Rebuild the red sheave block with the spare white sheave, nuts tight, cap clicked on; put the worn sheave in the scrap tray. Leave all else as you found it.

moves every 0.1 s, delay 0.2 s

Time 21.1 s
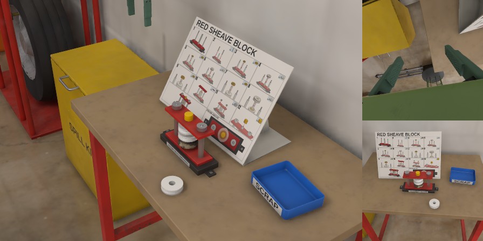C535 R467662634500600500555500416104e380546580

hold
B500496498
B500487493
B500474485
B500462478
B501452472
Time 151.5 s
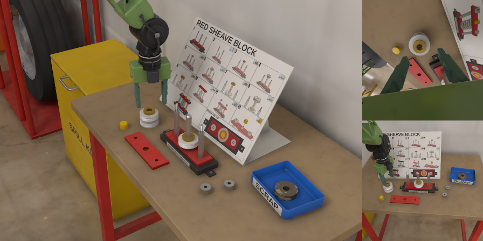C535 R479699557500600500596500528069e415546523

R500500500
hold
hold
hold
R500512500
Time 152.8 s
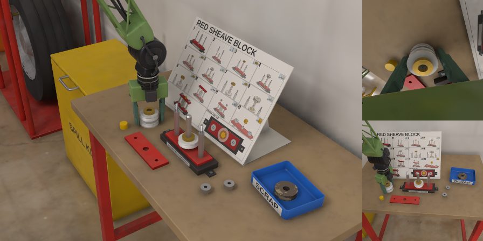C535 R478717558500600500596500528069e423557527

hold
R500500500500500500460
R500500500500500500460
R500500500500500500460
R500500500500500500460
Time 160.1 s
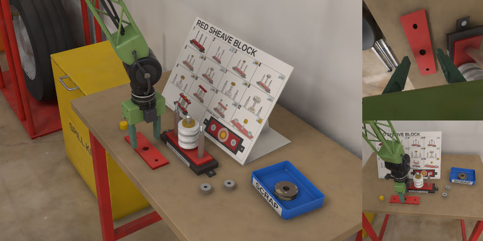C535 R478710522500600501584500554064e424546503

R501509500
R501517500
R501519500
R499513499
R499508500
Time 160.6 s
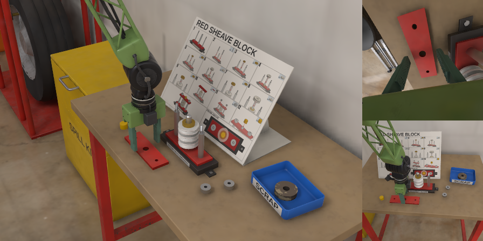C535 R478715522500600500584500554064e427550504

hold
R500500500
hold
R500500500500500500460
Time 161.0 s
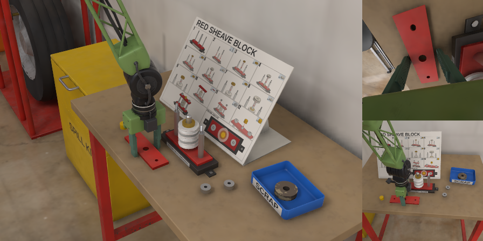C535 R478717522500600500584500554064e428551505

R500500500500500500460
R500500500500500500460
R500500500500500500460
R500500500500500500490
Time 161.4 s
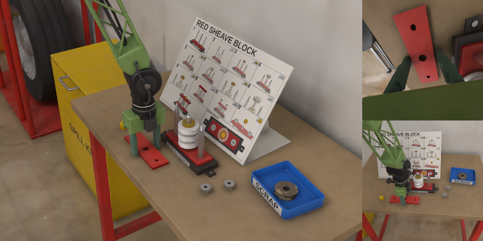C535 R478717522500600500584500554052e428551504

R500500500500500500490
R500500500500500500490
hold
hold
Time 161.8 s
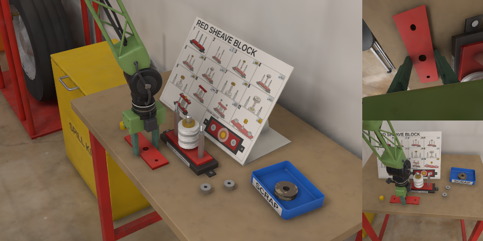C535 R478717522500600500584500554052e428551504

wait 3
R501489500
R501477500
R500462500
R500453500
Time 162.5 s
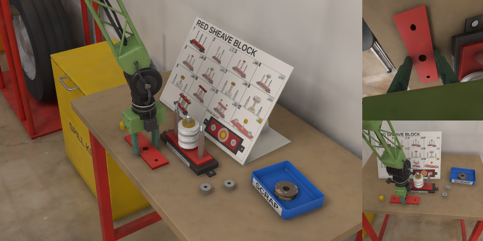C535 R478713522500600500584500554052e426548504

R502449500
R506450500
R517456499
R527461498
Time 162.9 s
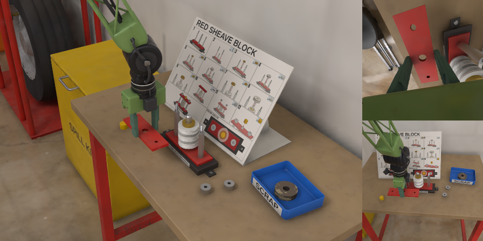C535 R479696522500600500584500554052e415536500

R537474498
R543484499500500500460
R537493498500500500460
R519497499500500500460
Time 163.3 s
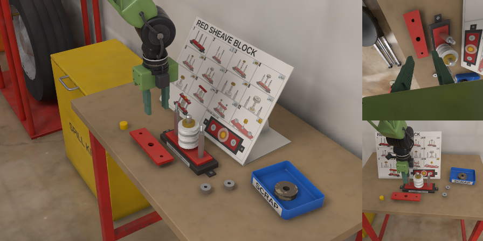C535 R494680521500600500584500554041e415536497

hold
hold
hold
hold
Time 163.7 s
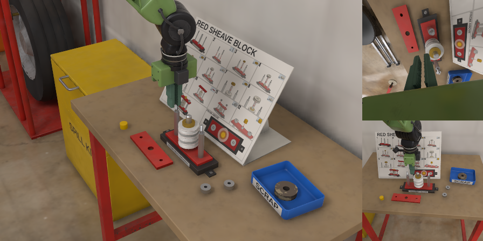C535 R498679521499600500584500554000e417538496

R497500500
R493503500500500500526
R486515501500501500500
R480528502500501500540
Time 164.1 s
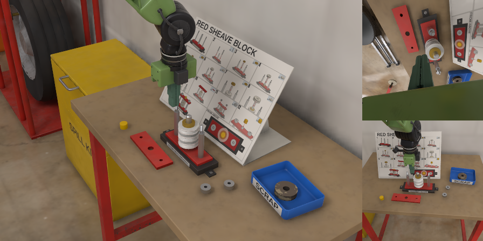C535 R498680521500600500584500554000e417537496

R477538502500501500540
R476541502500501500540
R478543502500502500500
R481540501
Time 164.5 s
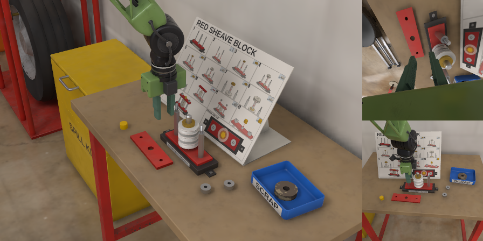C535 R489692522500600500585500553044e420541500

R487532501
R493522501
R497511500
hold
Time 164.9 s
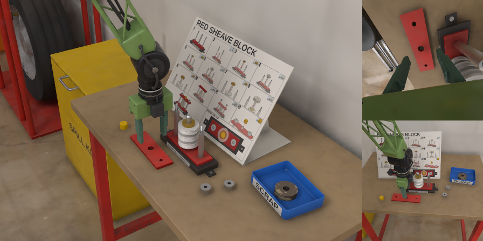C535 R482708522500600500586500551063e425547503

hold
hold
R500509501499501500500
R499518501
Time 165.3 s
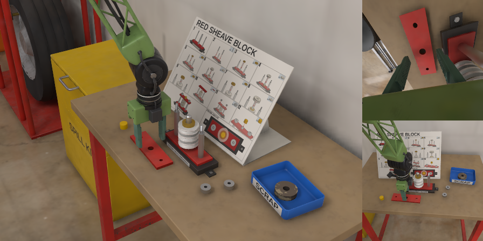C535 R482709522500600500586500551063e425547503

R499520501
R499515500
R500507500
R500503500
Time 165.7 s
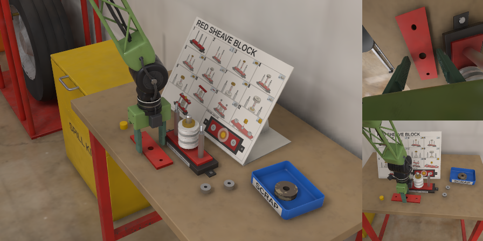C535 R481716522500600500586500551063e429552505

hold
R500500500
R500500500500500500460
R500500500500500500460
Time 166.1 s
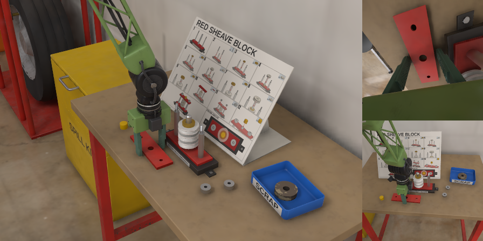C535 R481717522500600500586500551063e429552505

R500500500500500500460
R500500500500500500460
R500500500500500500490
R500500500500500500490
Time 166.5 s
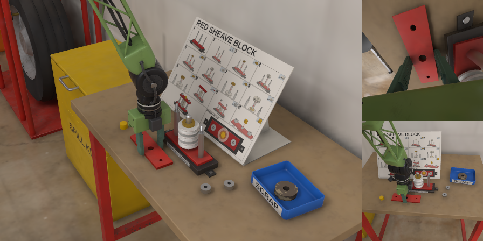C535 R481717522500600500586500551052e429552505

R500500500500500500490
hold
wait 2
R500487500
R500473500
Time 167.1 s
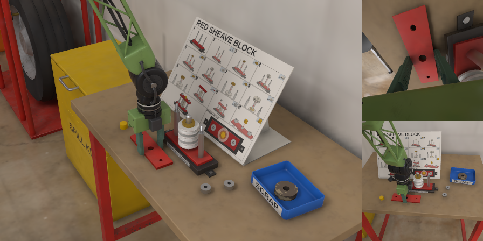C535 R481717522500600500586500551052e429552505

R500456500501499500500
R501447500
R506444500500499500500
R512446499
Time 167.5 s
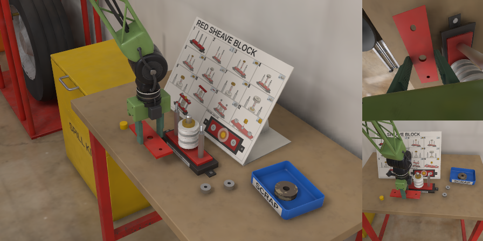C535 R481702522500600500586500551052e421542502

R526455498500499500500
R537463497
R546477497500499500500
R548489497
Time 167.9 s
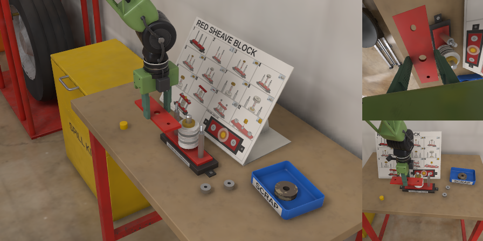C535 R491682522499600500585500553052e415536497

R540499497500499499500
R525504498
R511502500
hold
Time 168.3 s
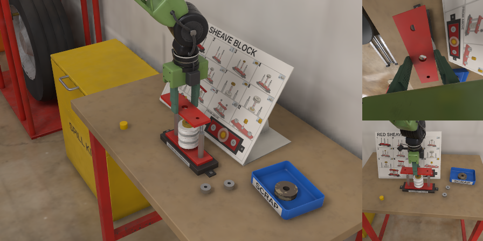C535 R508681520500600500584500554052e423543496

R500498500
hold
R500499500
R500502500
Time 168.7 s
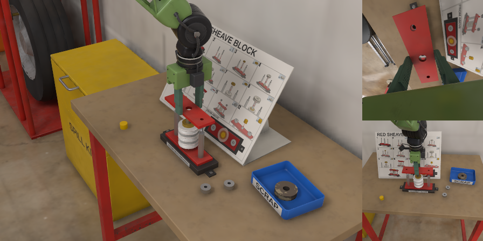C535 R509681520500600500584500554052e423543496

R500506500
R500509500
R500509500
R499509500
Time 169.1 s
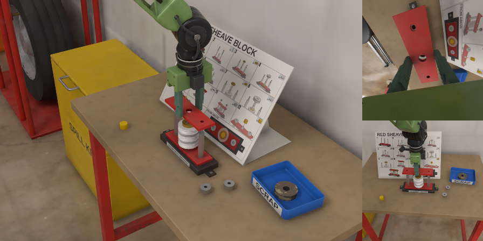C535 R509684520500600500584500554052e425545497

R499510500
R500509500
R500507500
R500503499
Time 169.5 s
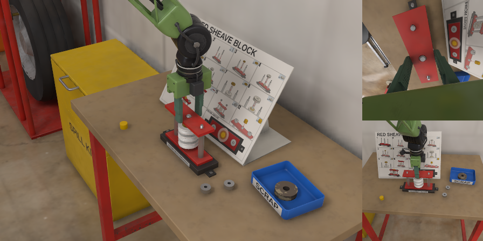C535 R509689521500600500584500554052e427547497

hold
hold
hold
R500500500500500500510
R500500500500500500508
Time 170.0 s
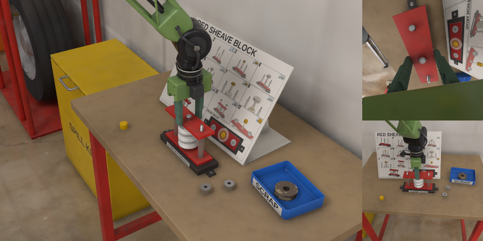C535 R509690520500600500584500554052e427548497

hold
hold
hold
hold
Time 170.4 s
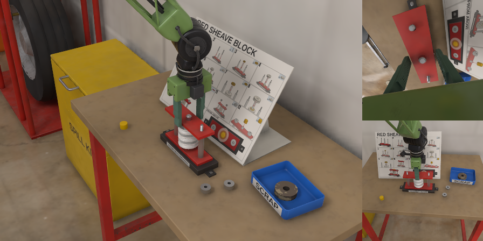C535 R509690520500600500584500554060e427548497

hold
R500488499500499500500
R501477494500497500497
R505472480500495500500
R509479465500492500488
R512490455500490500500
